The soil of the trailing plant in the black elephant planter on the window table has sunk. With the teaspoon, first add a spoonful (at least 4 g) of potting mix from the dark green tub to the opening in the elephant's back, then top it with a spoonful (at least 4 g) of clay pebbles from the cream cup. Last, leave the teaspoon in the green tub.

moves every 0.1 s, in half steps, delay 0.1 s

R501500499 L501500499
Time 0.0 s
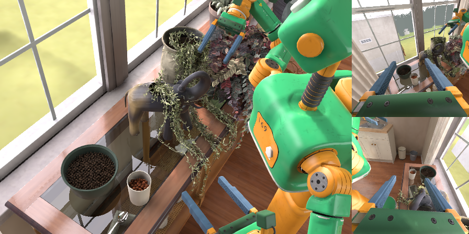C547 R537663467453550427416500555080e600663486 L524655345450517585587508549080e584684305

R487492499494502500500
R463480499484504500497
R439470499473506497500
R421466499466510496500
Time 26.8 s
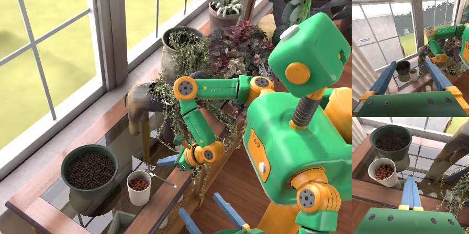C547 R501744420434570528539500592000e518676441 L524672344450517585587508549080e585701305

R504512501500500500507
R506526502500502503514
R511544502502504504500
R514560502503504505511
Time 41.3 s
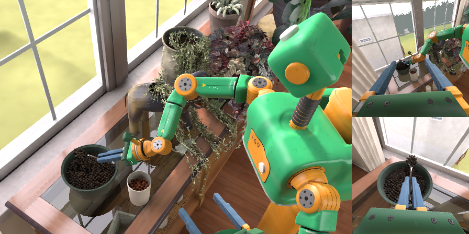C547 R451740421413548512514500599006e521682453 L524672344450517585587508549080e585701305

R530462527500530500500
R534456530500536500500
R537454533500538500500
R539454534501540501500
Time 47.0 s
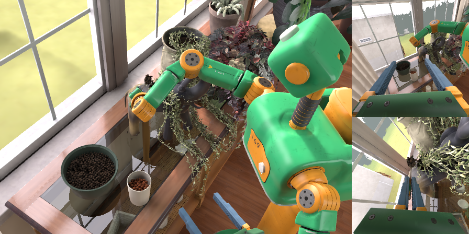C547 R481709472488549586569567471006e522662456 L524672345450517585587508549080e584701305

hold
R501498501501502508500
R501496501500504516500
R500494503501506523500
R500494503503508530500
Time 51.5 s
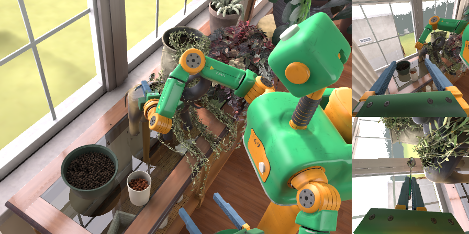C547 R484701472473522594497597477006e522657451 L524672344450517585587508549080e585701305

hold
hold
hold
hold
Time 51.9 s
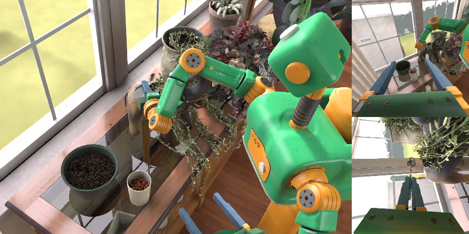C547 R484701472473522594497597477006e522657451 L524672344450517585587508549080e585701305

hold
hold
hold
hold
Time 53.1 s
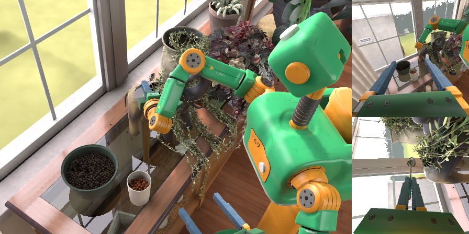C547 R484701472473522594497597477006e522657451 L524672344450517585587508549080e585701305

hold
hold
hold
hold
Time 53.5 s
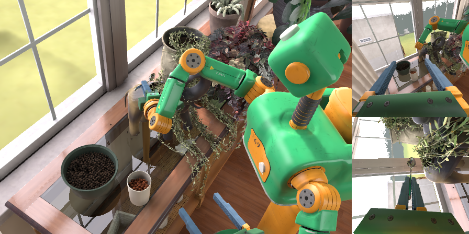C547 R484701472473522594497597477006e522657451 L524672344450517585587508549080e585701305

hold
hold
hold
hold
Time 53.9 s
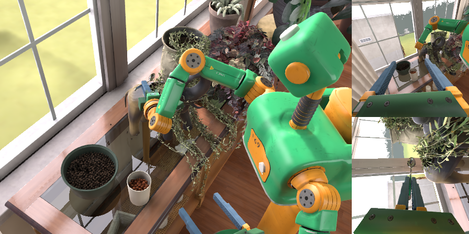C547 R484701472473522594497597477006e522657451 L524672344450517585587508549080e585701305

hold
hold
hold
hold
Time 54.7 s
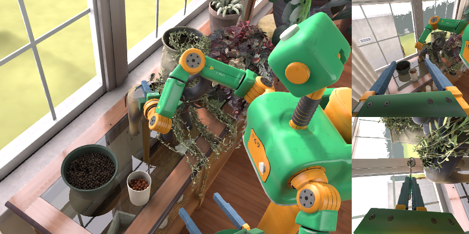C547 R484701472473522594497597477006e522657451 L524672344450517585587508549080e585701305

hold
hold
hold
hold
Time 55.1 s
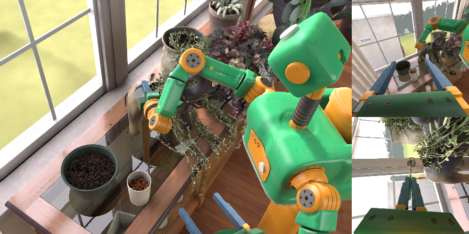C547 R484701472473522594497597477006e522657451 L524672344450517585587508549080e585701305

hold
hold
hold
hold
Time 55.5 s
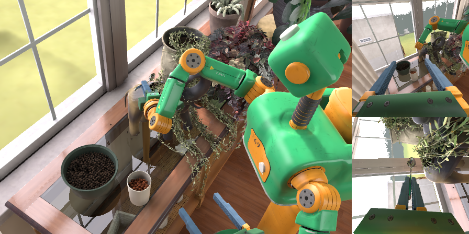C547 R484701472473522594497597477006e522657451 L524672344450517585587508549080e585701305

hold
hold
hold
hold
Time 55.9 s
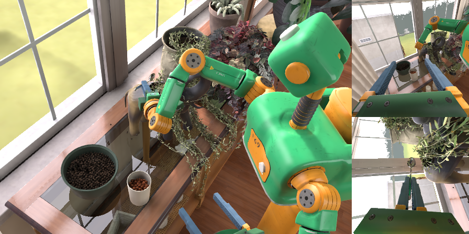C547 R484701472473522594497597477006e522657451 L524672344450517585587508549080e585701305

hold
hold
hold
hold
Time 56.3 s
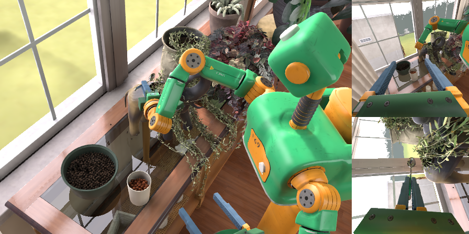C547 R484701472473522594497597477006e522657451 L524672344450517585587508549080e585701305

hold
hold
hold
hold
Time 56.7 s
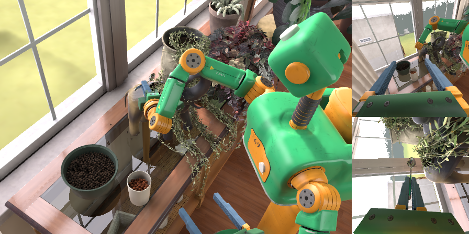C547 R484701472473522594497597477006e522657451 L524672344450517585587508549080e585701305

hold
hold
hold
hold
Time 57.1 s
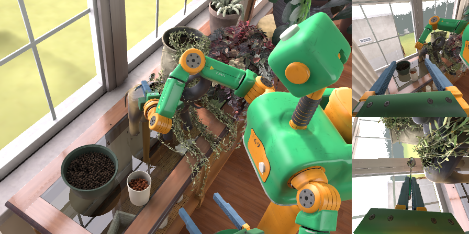C547 R484701472473522594497597477006e522657451 L524672344450517585587508549080e585701305

hold
hold
hold
hold
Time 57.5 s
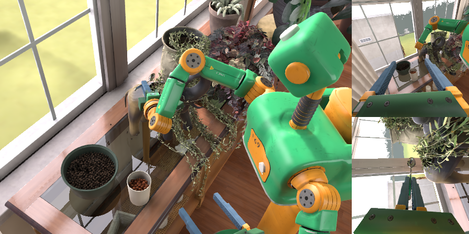C547 R484701472473522594497597477006e522657451 L524672344450517585587508549080e585701305

hold
hold
hold
hold
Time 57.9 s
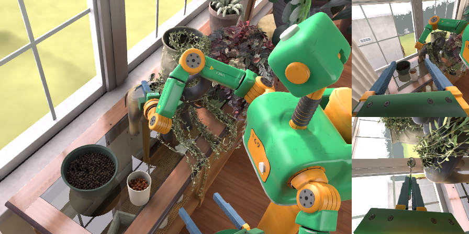C547 R484701472473522594497597477006e522657451 L524672344450517585587508549080e585701305

hold
hold
hold
hold
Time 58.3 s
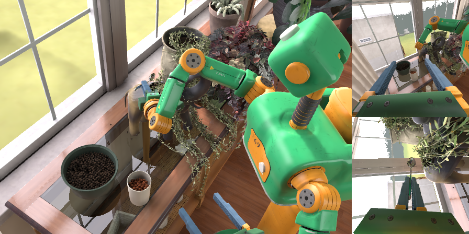C547 R484701472473522594497597477006e522657451 L524672344450517585587508549080e585701305

hold
hold
hold
hold
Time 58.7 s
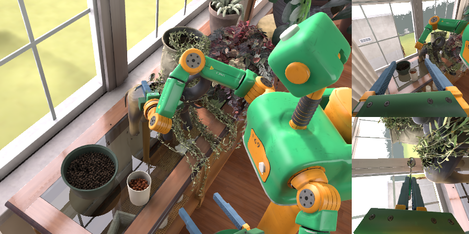C547 R484701472473522594497597477006e522657451 L524672344450517585587508549080e585701305

hold
hold
hold
hold
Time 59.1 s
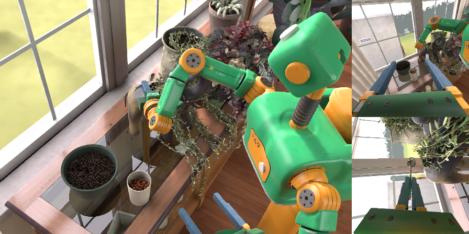C547 R484701472473522594497597477006e522657451 L524672344450517585587508549080e585701305

hold
hold
hold
hold
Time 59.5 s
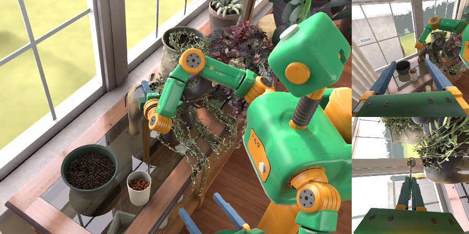C547 R484701472473522594497597477006e522657451 L524672344450517585587508549080e585701305

hold
hold
hold
hold
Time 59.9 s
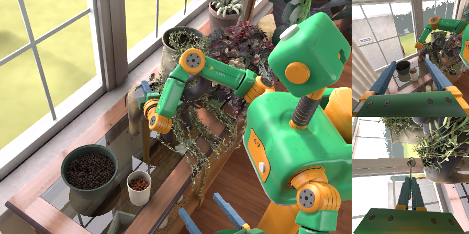C547 R484701472473522594497597477006e522657451 L524672344450517585587508549080e585701305

hold
hold
hold
hold
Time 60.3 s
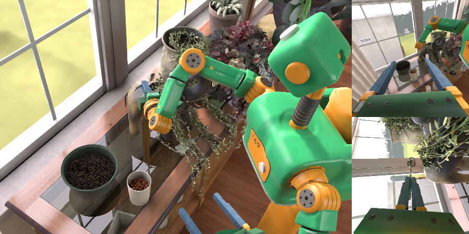C547 R484701472473522594497597477006e522657451 L524672344450517585587508549080e585701305

hold
hold
hold
hold
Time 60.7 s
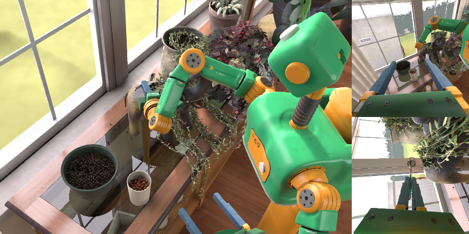C547 R484701472473522594497597477006e522657451 L524672344450517585587508549080e585701305

hold
hold
hold
hold
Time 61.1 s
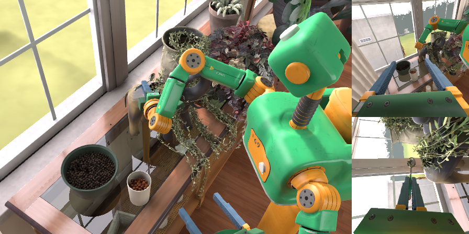C547 R484701472473522594497597477006e522657451 L524672344450517585587508549080e585701305

hold
hold
hold
hold
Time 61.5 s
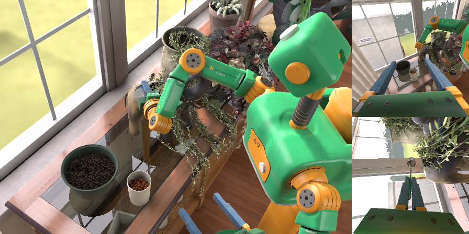C547 R484701472473522594497597477006e522657451 L524672344450517585587508549080e585701305

hold
hold
hold
hold
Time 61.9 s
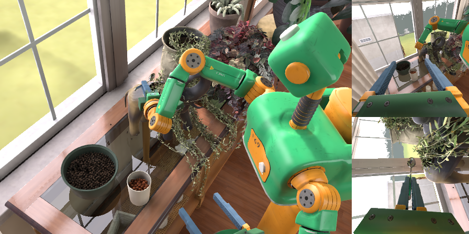C547 R484701472473522594497597477006e522657451 L524672344450517585587508549080e585701305

hold
hold
hold
hold
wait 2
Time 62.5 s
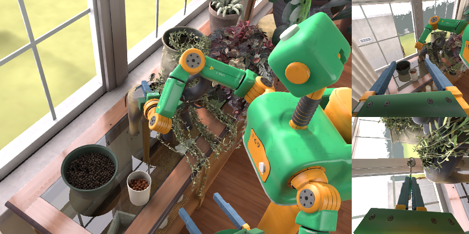C547 R484701472473522594497597477006e522657451 L524672344450517585587508549080e585701305

hold
hold
hold
hold
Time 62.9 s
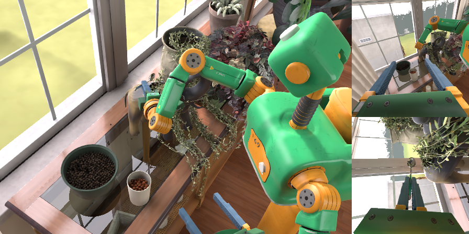C547 R484701472473522594497597477006e522657451 L524672344450517585587508549080e585701305

hold
hold
hold
hold
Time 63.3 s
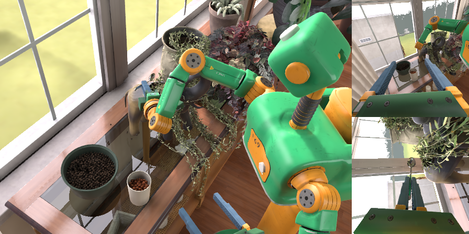C547 R484701472473522594497597477006e522657451 L524672344450517585587508549080e585701305

hold
hold
hold
hold
hold
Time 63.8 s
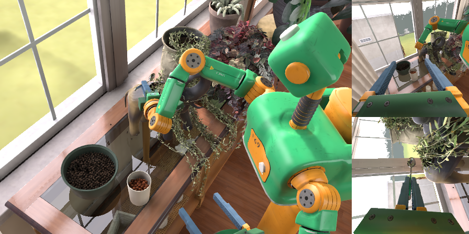C547 R484701472473522594497597477006e522657451 L524672344450517585587508549080e585701305

hold
hold
hold
hold
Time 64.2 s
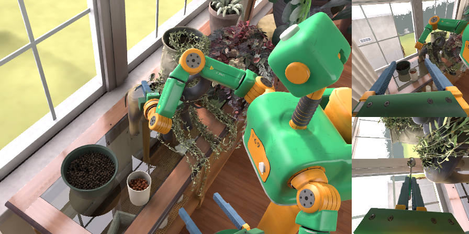C547 R484701472473522594497597477006e522657451 L524672344450517585587508549080e585701305

hold
hold
hold
hold
hold
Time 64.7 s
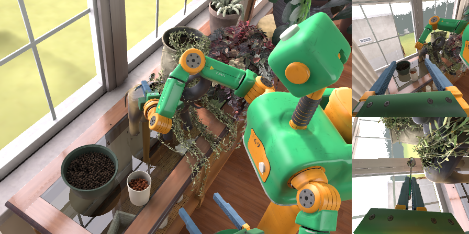C547 R484701472473522594497597477006e522657451 L524672344450517585587508549080e585701305

hold
hold
hold
hold
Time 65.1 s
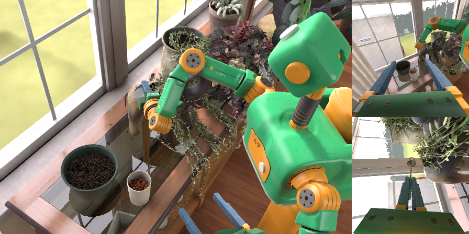C547 R484701472473522594497597477006e522657451 L524672344450517585587508549080e585701305

hold
hold
hold
hold
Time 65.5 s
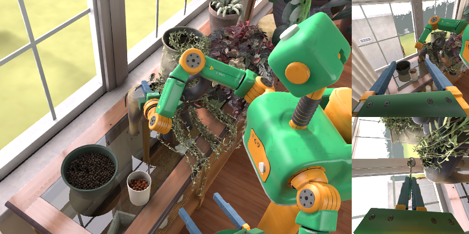C547 R484701472473522594497597477006e522657451 L524672344450517585587508549080e585701305

hold
hold
hold
hold
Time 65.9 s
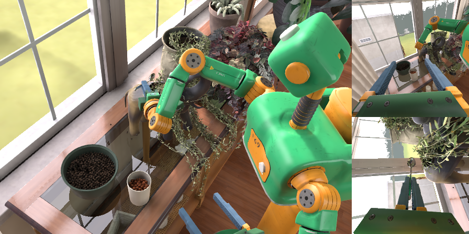C547 R484701472473522594497597477006e522657451 L524672344450517585587508549080e585701305

hold
hold
hold
hold
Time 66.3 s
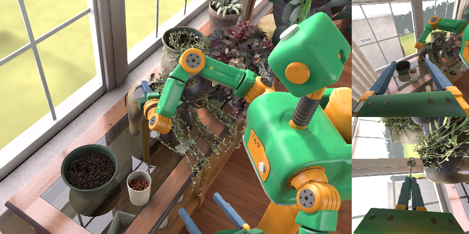C547 R484701472473522594497597477006e522657451 L524672344450517585587508549080e585701305

hold
hold
hold
hold
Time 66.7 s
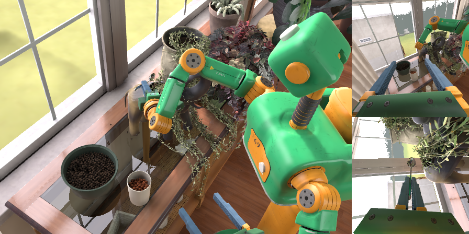C547 R484701472473522594497597477006e522657451 L524672344450517585587508549080e585701305

hold
hold
hold
hold
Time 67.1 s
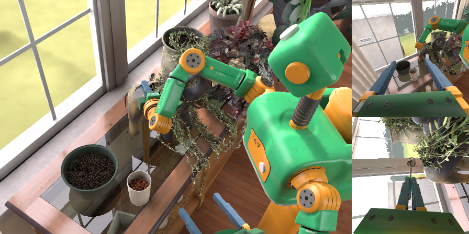C547 R484701472473522594497597477006e522657451 L524672344450517585587508549080e585701305

hold
hold
hold
hold
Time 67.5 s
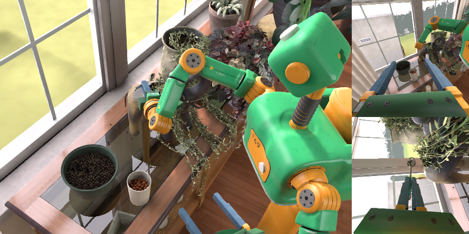C547 R484701472473522594497597477006e522657451 L524672344450517585587508549080e585701305

hold
hold
hold
hold
